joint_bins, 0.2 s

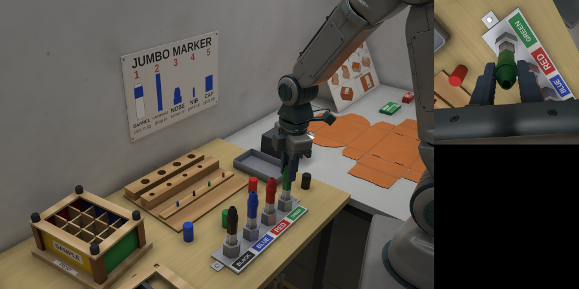R joints 12 13 -15 132 6 35 108, 380 -153 108, 1 0 -100, -66 75 -1, 24. Torso joints 512. Camera 204 667 652, 36 -79 -49, -91 -41 0

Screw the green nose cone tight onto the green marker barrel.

120 129 119 127 132 130 209 51 128
